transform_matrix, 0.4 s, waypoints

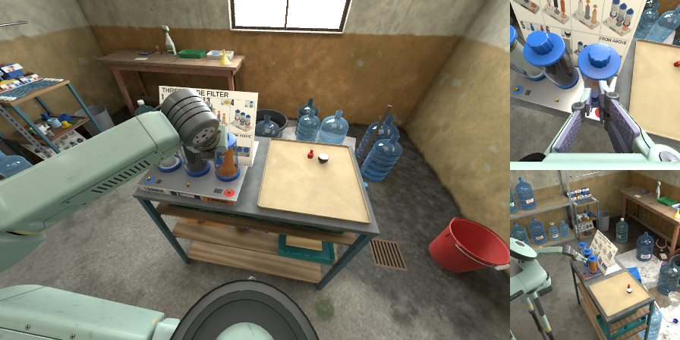R 675 48 216, 63 -5 -77, -7 -100 0, 10. Camera 237 -10 557, 70 -9 -70, -12 -99 0
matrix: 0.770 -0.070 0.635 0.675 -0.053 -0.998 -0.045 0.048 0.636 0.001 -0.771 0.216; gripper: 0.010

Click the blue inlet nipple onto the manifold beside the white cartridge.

matrix: 0.758 0.116 0.642 0.712 0.080 -0.993 0.085 0.193 0.648 -0.013 -0.762 0.247; gripper: 0.007
